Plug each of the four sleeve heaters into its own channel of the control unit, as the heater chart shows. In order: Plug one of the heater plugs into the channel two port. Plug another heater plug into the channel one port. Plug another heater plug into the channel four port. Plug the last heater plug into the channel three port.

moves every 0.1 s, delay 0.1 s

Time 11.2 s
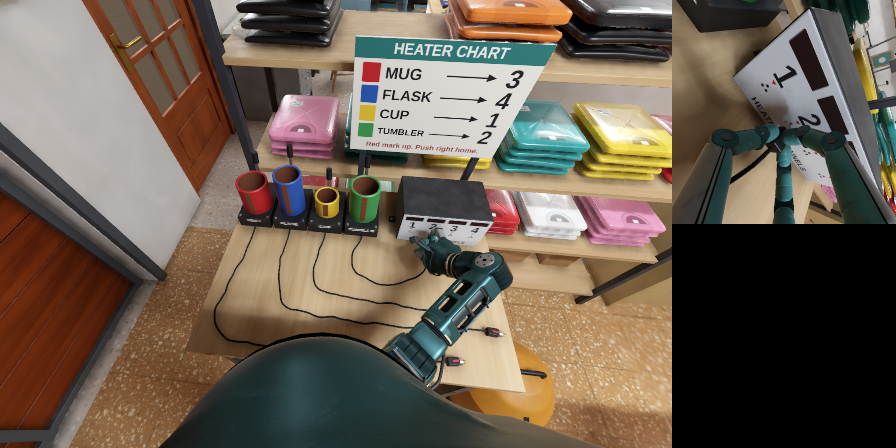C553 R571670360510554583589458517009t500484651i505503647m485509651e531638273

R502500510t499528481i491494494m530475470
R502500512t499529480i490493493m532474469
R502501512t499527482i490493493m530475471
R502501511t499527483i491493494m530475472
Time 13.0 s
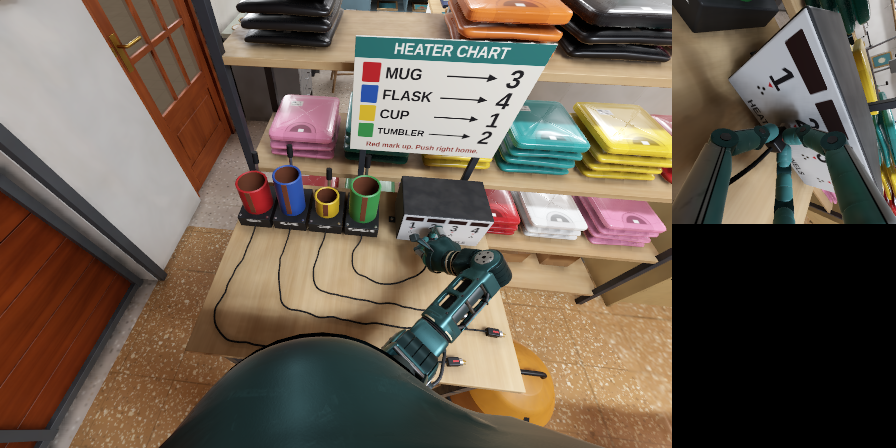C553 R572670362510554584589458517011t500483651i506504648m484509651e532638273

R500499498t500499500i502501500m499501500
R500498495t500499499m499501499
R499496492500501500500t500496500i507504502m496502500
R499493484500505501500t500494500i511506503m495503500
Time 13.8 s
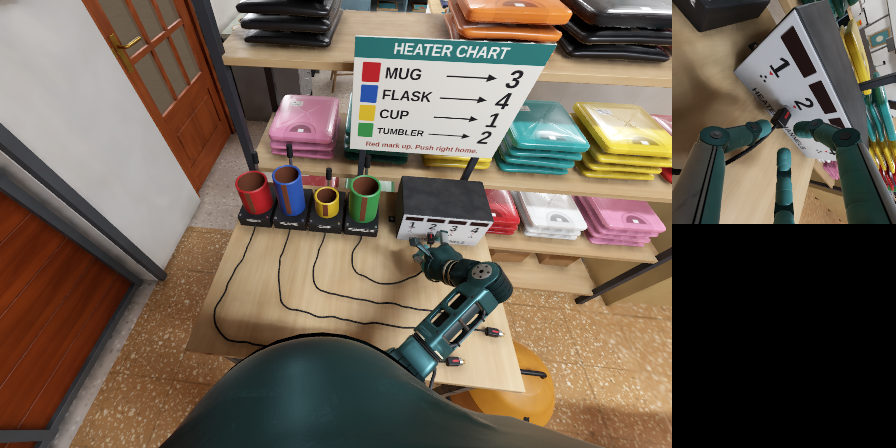C553 R571666351522555580592460503033t500474652i520511651m478513652e526642267

R497497472497531503500i502501501
R497498473497532504500
R497499473497533504500
R498500473497533504500
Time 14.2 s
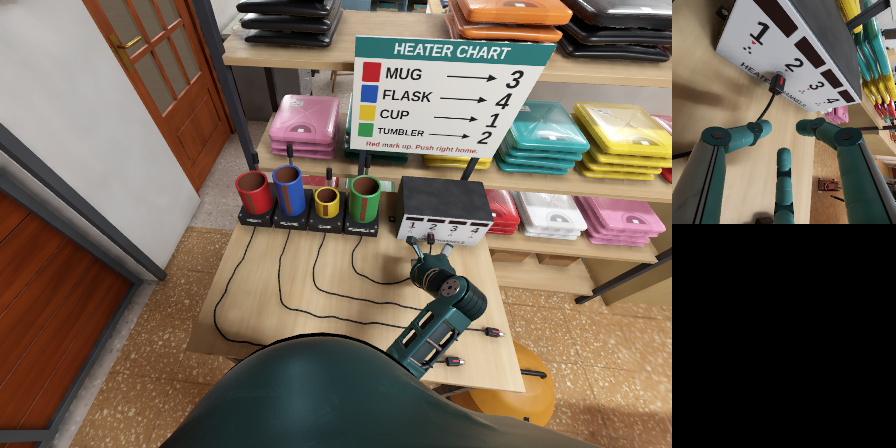C553 R571664339551560562586464465034t500474652i522513652m478513652e513648257

R498501473498533504500
R499501473498533504500
R499502474497533504500
R500503474497532504500
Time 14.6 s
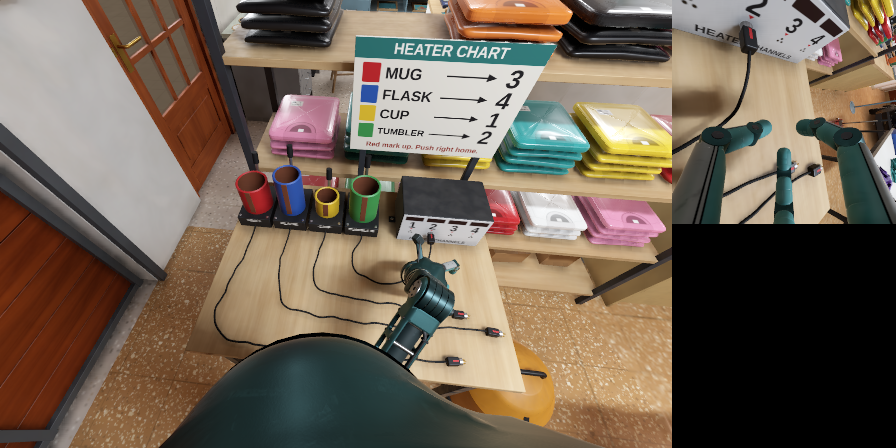C553 R570665328568565535567466434034t500474652i522513652m478513652e504650252

R501505474497531503500
R502507474497527503500
R503509476498522503500
R503510481499516502500
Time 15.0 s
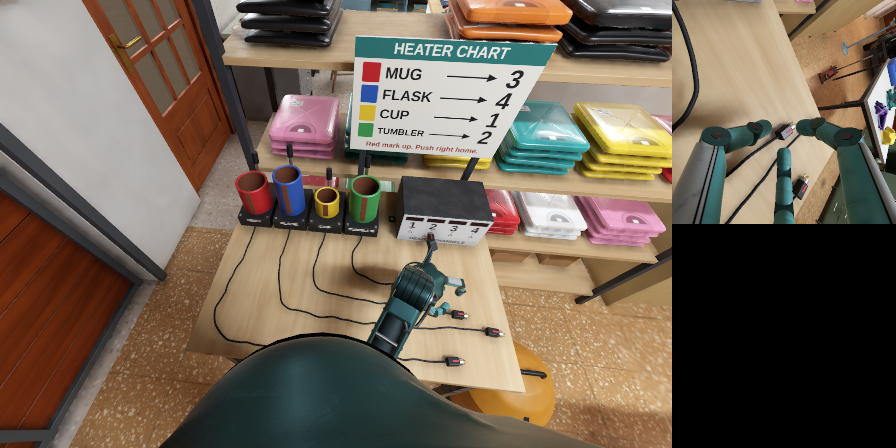C553 R571667315572570498532465412034t500474652i522513652m478513652e503650251

R503510488499510501500
R502506494
hold
hold
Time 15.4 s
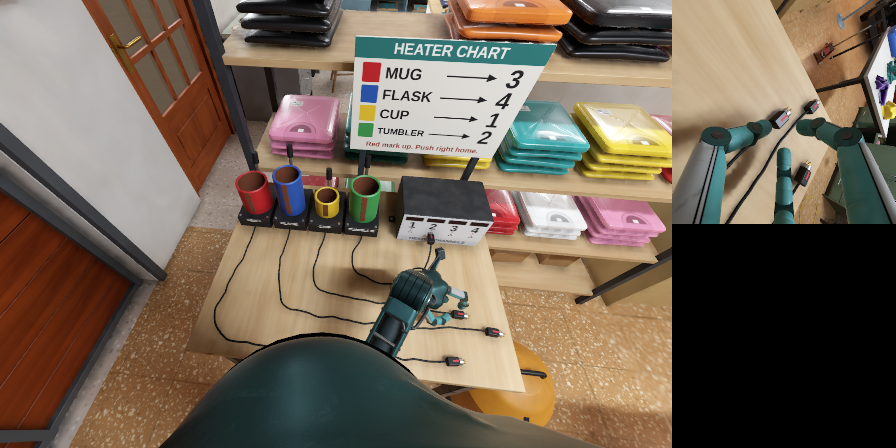C553 R572670310570571489521465409034t500474652i522513652m478513652e502650251

hold
R505505500
R510511500
R514515499
R515514498
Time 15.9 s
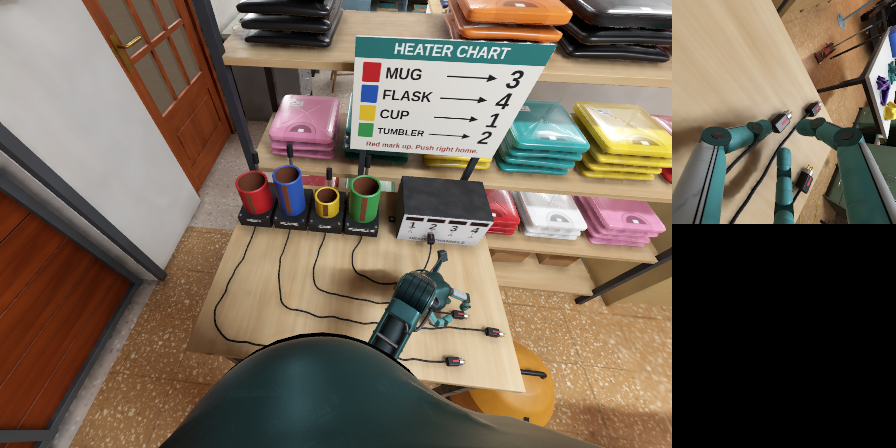C553 R574673310570571489521465409034t500474652i522513652m478513652e502650251

R513513498
R510510498
R507508499
R505505499
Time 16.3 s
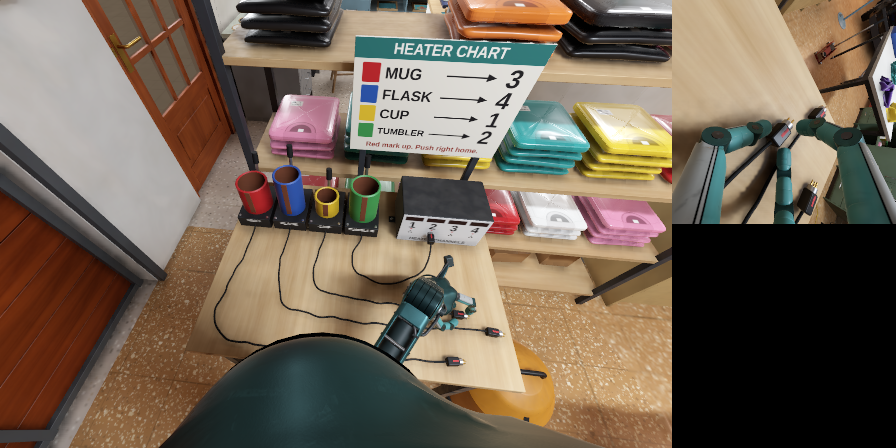C553 R580678309570571489521465409034t500474652i522513652m478513652e503650251

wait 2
R500500500
Rt500505500i495497500m504498500
Rt500510500i490494500m509495500
Rt500511500i490494500m509495500
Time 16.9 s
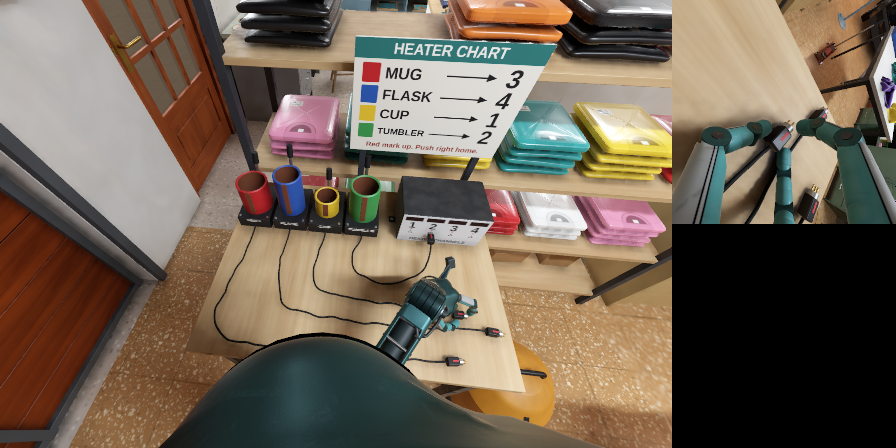C553 R581679309570571489521465409032t500475652i521512653m479512652e503650251

Rt500502499i496498498m503498499
Rt500510494i486492491m515492491
Rt500521487i476486481m527484480
Rt500528482i471483475m533481473
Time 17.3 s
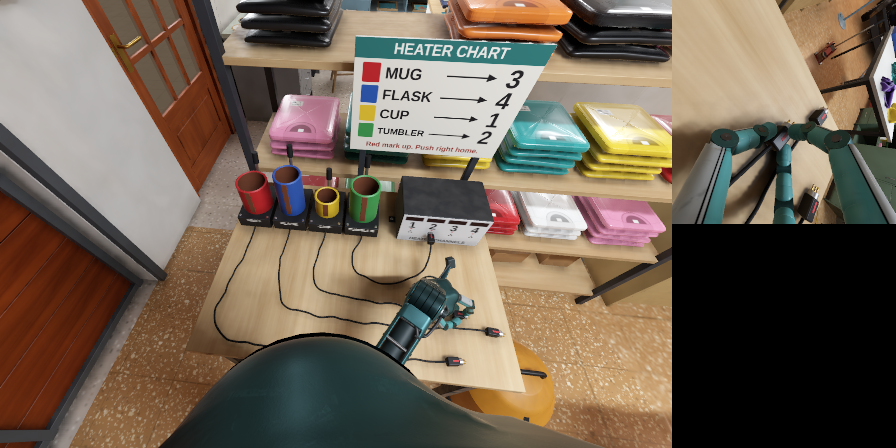C553 R581679309570571489521465409018t500481652i513507651m483510652e503650251

Rt500527483i479488482
Ri481489485
Ri483490488m532481474
Ri484491489m532481474
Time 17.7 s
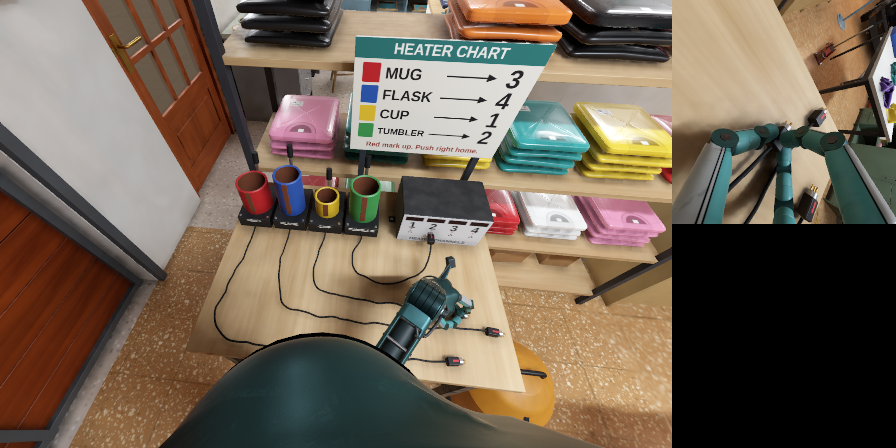C553 R581679309570570489521465409008t500484651i503502644m485509651e504650251

Rm532480473
Rm532480473
Ri485491489m532480473
R499497500m531479473
R498491501500498500500i485491490m531479473
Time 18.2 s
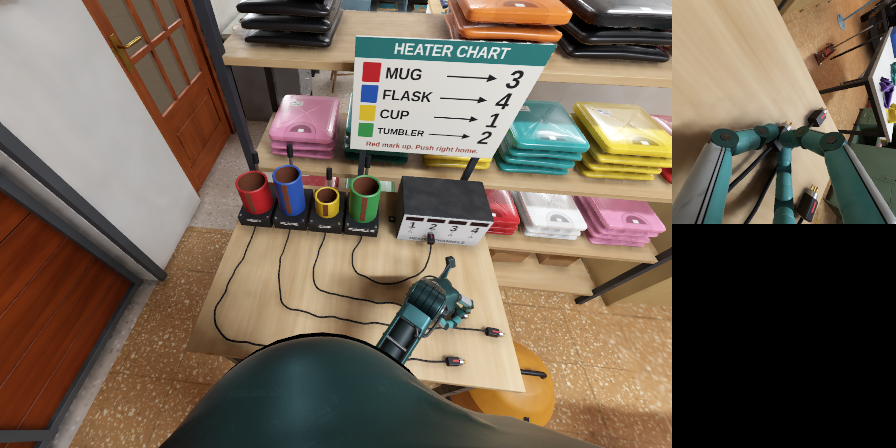C553 R581679309570570489521465409008t500483651i503502644m485508651e504650251

R496482506500494499500t499524486i489494494m528481478
R491476512500490499500t499519489i496497498m522483483
R487475518502484498500t499519489i500500501m522483483
R484480522502478498500t499520488i503501502m523481481
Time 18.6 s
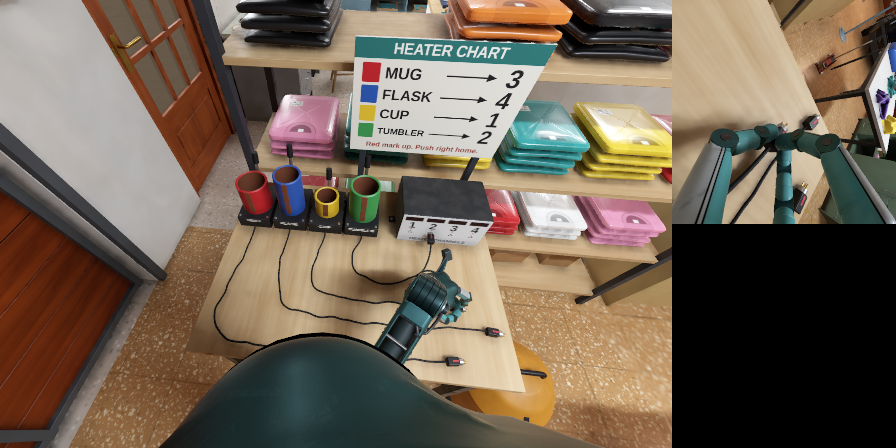C553 R578671313572570497530465412007t500483651i498499643m485508651e504650251

R482486524502473497500t499521488i492495493m525481481
R482490526503470497500t499524485i488493488m528480477
R482494527503468497500t499527483i486492486m531478473
R483496528503467497500t499527483i490494491m530478473
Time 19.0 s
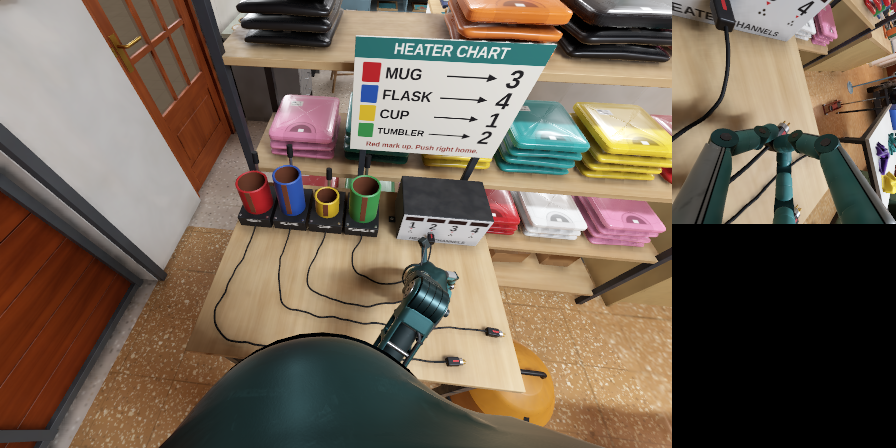C553 R571665324570566527561466428009t500484651i496497640m485508651e503650250

R484498528503467496500t499527483i494496496m530478473
R484500529503468496500t499527483i498498500m530477473
R485502529503468497500t499527482i499499501m530477472
R486503530503467497500t499527482m530477472
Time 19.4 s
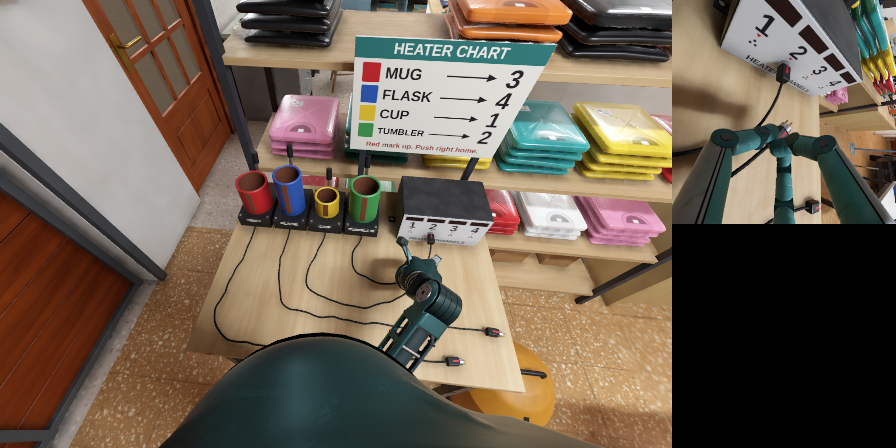C553 R563665337553561559585464461011t500484651i493496637m485508651e505650252

R487505530503468497500t499527482i500500502m531477472
R488506531502469497500t499527482m531476471
R491507529502474497500t499527482i501500503m531476471
R494508526502479498500t499528482m531476471
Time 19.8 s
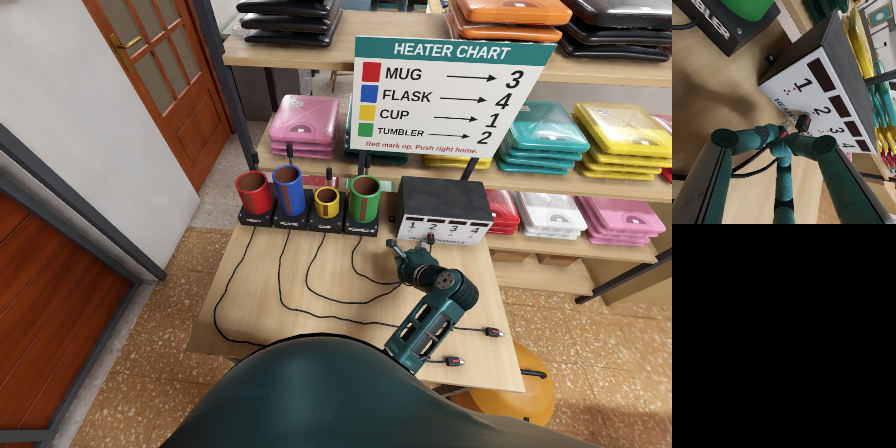C553 R558667348528557577592461496011t500484651i493496637m485508651e513648259

R497508520501485498500t499525484i505502506m528477475
R499505514500491499500t499527482i503501505m530476471
R499503508500496500500t499525484i506503507m528477475
Rt499521488i512506511m522479481
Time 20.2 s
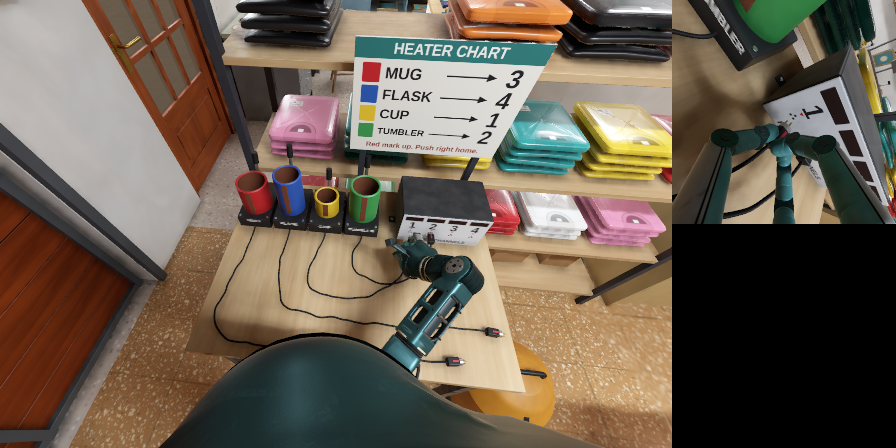C553 R556670358510555583589459516010t500484651i493496638m485508651e520644266

R500500500t499521488i511506510m522479481
Rt499521488i506503505m522480481
Rt499521488i490494490m524481481
Rt499522487i487493488m525480480
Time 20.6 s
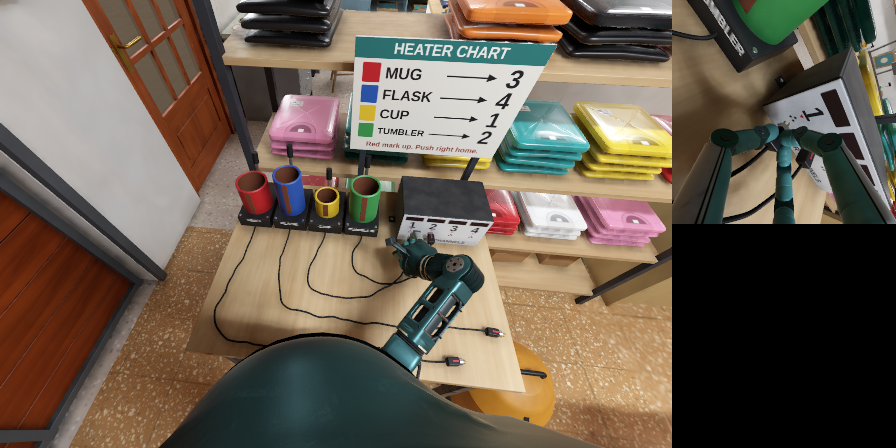C553 R556670358510555583590459517007t500484651i503501646m485508651e521644267

R501497502496499500500t499522487i490494491m525480479
R502494505492499500500t499522487i500500502m525479479
R502494507493500500500t499524485i500500501m527478476
R501498506496500500500t499524485m527477476
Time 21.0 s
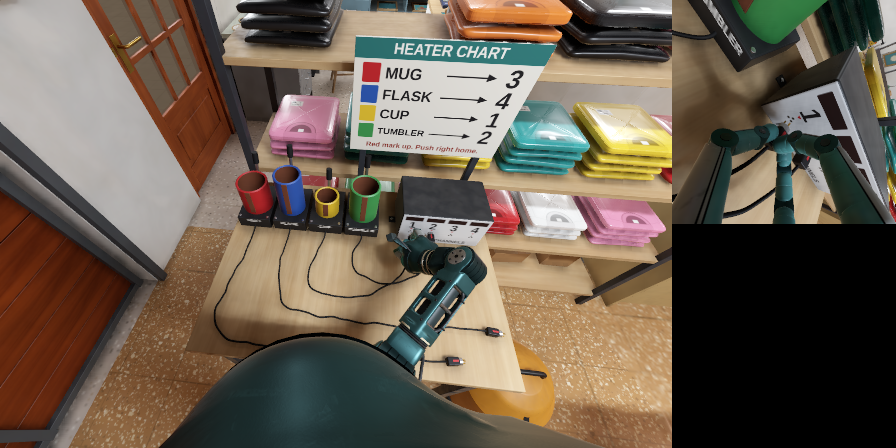C553 R557668359509560579589460520009t500484651i496497640m485508651e523643270

R500500505t499524485i500500501m527477476
R500500504t499524485m526477476
R500500504t499524485m526477476
R501499504t499524485i501500502m526477476
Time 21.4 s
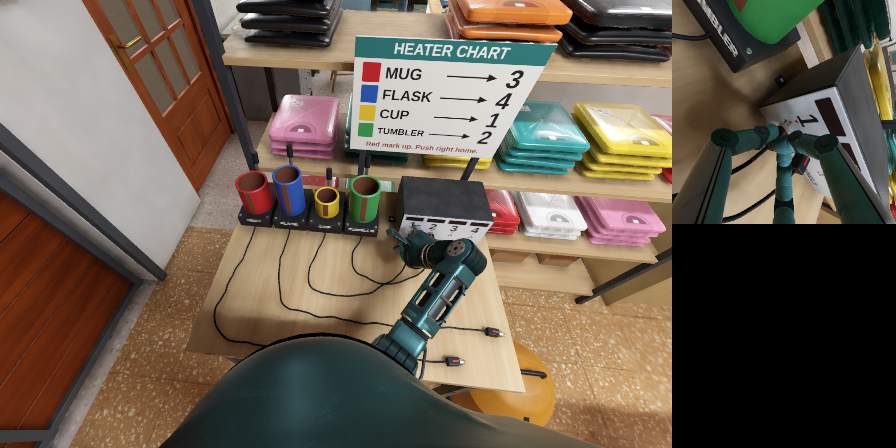C553 R557668361509562578589460521009t500484651i496497640m485508651e524641272

R501500506t499526484i499499501m528476475
R501500509t499528482i496497498m531475471
R502501510t499528482i495497497m531475471
R502501512t499527483m531475471
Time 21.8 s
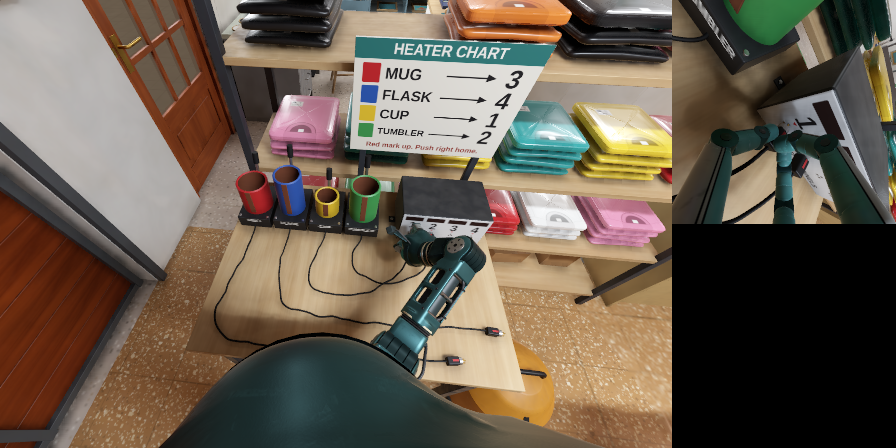C553 R557668363509562578589461521008t500484651i496498641m485508650e525641275

R502501512t499526483m531475471
R502501512t499526483m530475472
Rt499526483m529476473
Rt500525484i490494490m531482475
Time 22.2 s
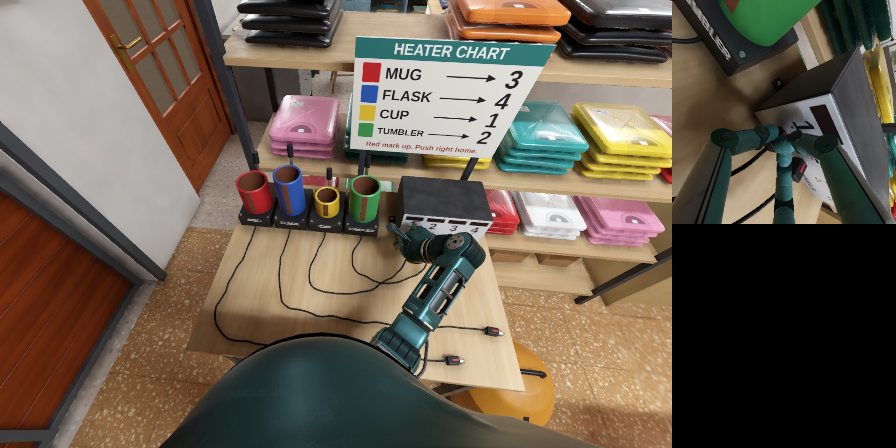C553 R557668365509562578589461521008t500484650i496498640m486508650e526640276

R501501505
R501501502
R501501500
R500501498i491495492
hold
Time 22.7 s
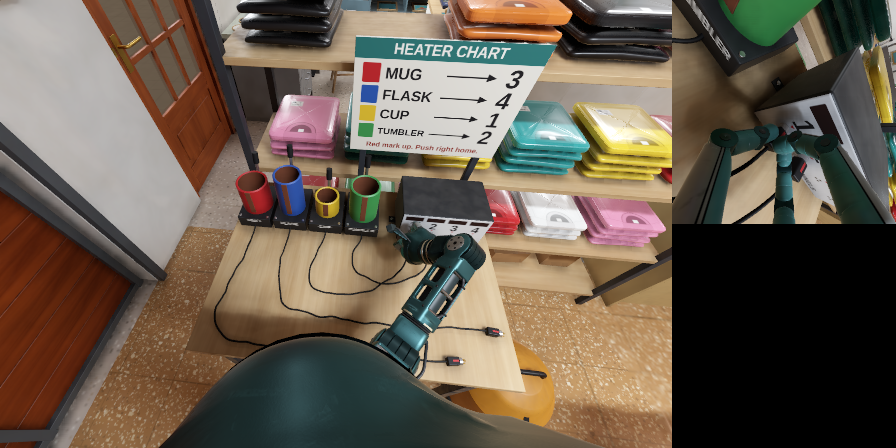C553 R557668364509562578589460521009t500484650i495497639m486508650e525640275

Rt500524486i493496495m530483477
R500500499t500519490i500500501m524486484
Rt500518491i501501503m523487485
hold
hold
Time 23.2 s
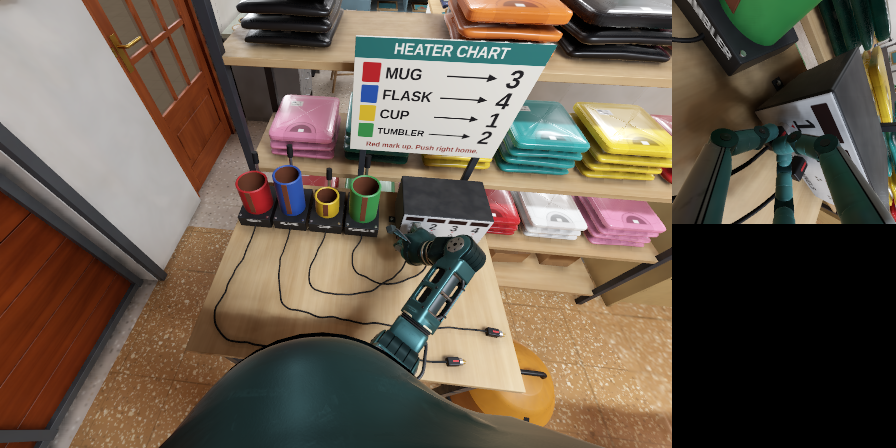C553 R557668363509562578589460521009t500483651i495497640m485508651e525640274

R500500500t500511495i500500501m513492492
Rt500501499i499500499m501499499
Rt500499500i500500499m499500500
R500500499t500499500i501501499m499501500
R500498496t500498500i502501500m499501500
R501496491500501500500t500498500i503502501m498501500
R504493483500505500500t500494500i514508506m495503500
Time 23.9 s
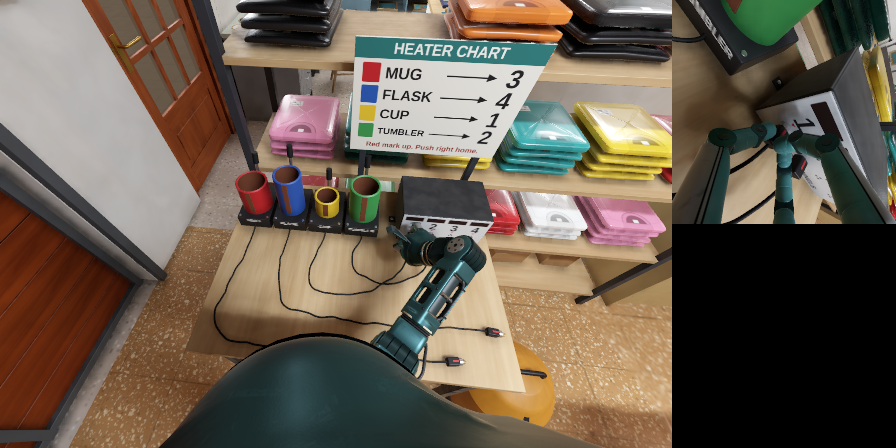C553 R557668363509562578589460521012t500480652i496498639m483510651e524641274

R507492475500509500500t500493500i519511509
R511492467500515501500t500493500i519511510m497502501
R515493462499521502500t500499501i514508507
R517496460499528502500i508505504
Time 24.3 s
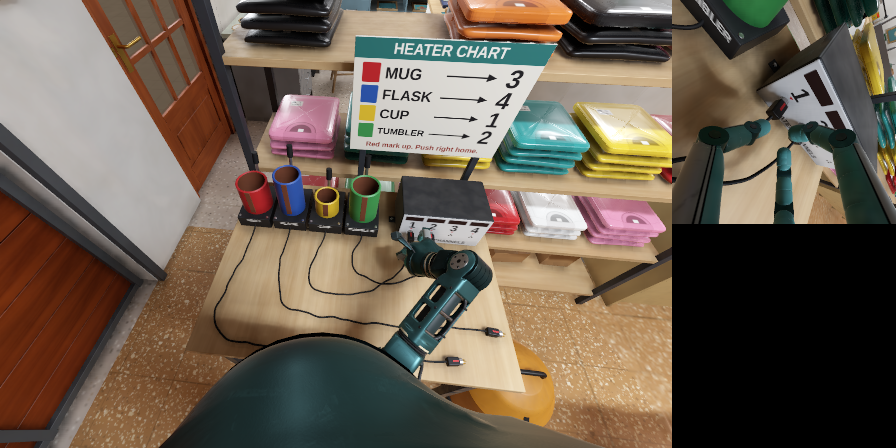C553 R561665351521562576592461506030t500472652i515509649m478513652e521644267

R518498460499532502500i505503502
R519499461499533502500
R520499461498534502500m499500500
R521501461498534502500
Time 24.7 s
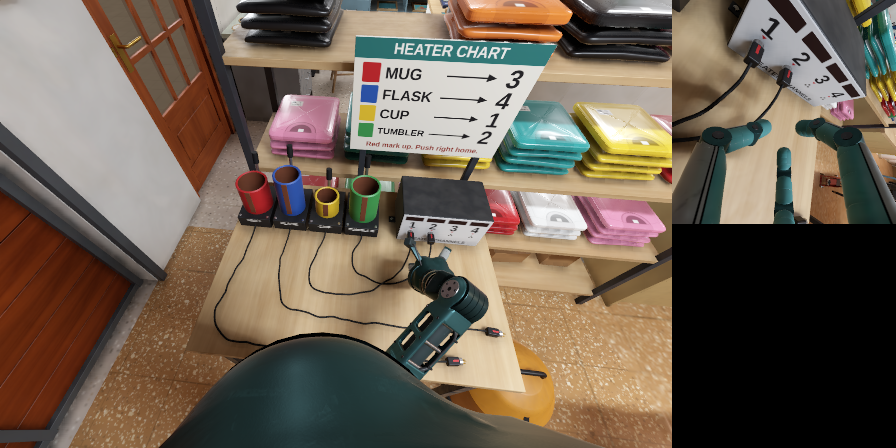C553 R569664334549565558587464466034t500474653i521512652m478513652e512648257

R522502462499534501500
R523503463499534501500
R523504464498534502500
R524506464498534502500
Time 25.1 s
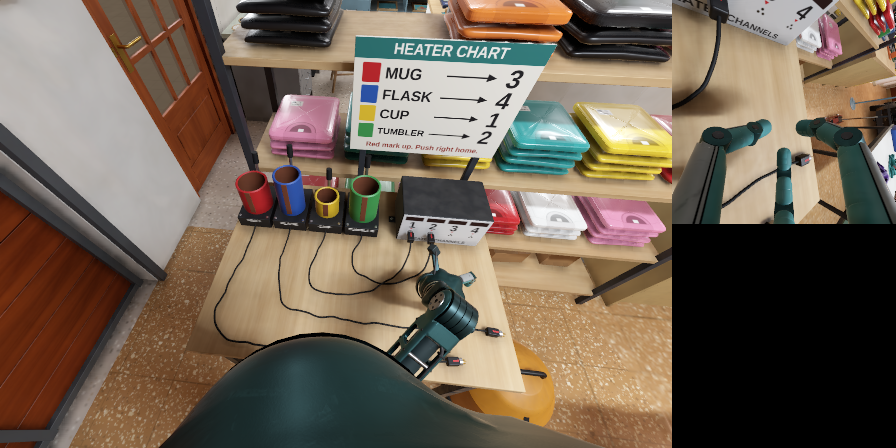C553 R579665317569567528562465430034t500474653i522512652m478513652e506650251

R523507466498532501500
R521508471499528501500
R518508477499523501500
R514508484499516501500
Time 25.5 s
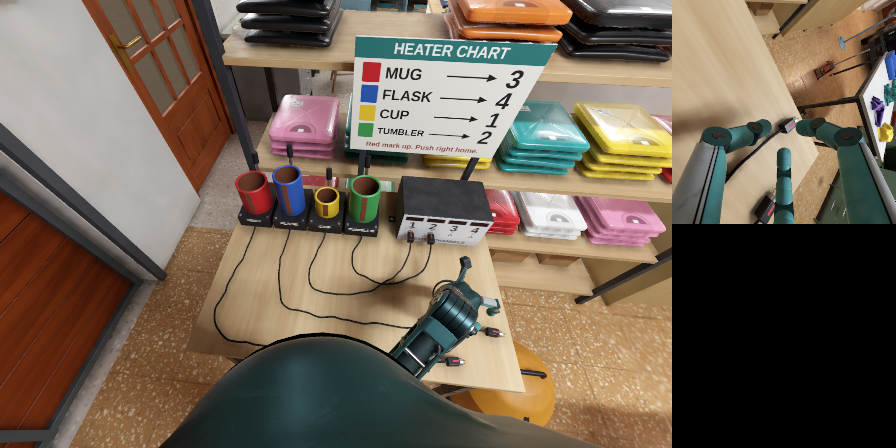C553 R587667305572569499532465412034t500474653i522513652m478513652e506650251

R509508490499510500500
R504505495
R501502499500501500500
hold
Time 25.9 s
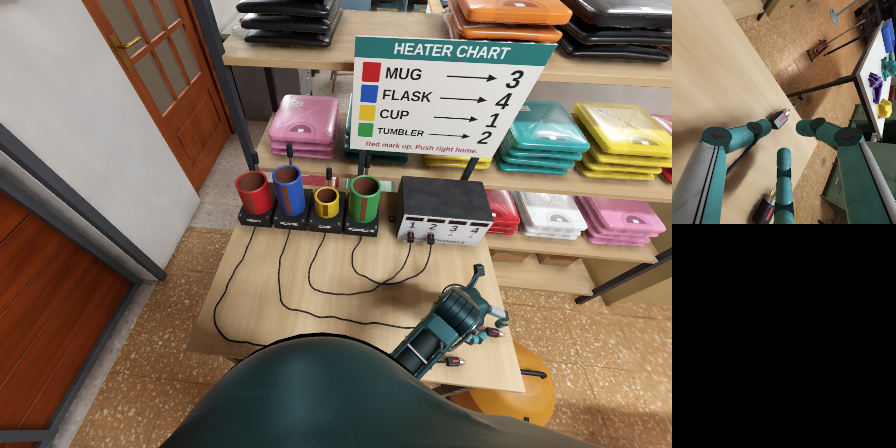C553 R591670299570570486517464408034t500474653i522513652m478513652e507650252

hold
R505506500
R510511499
R513515498
R514515498
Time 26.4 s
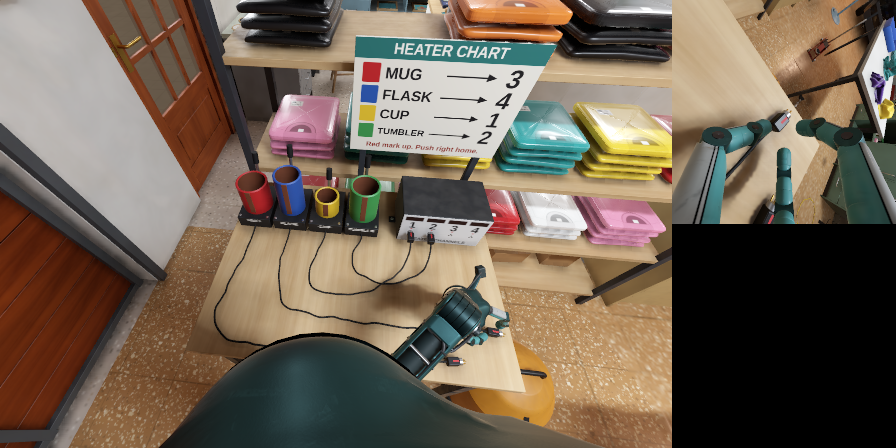C553 R593673299570570486518464408034t500474653i522513652m478513652e508649252

R512513498500500501500
R510510498
R508508498
R505505499
